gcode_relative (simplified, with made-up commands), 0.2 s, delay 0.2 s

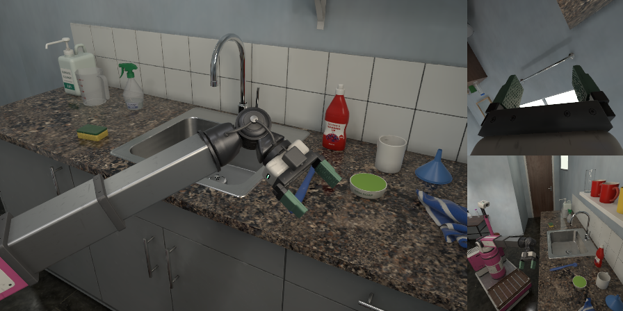R 864 11 358, 51 -69 -52, 86 41 31, 88. Camera 571 -558 775, 20 86 -47, 97 -23 -1

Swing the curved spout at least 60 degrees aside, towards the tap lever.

G91 G1 X-6.9 Y46.8 Z11.4 A5.8 B-1.7 C-3.5 S84.0
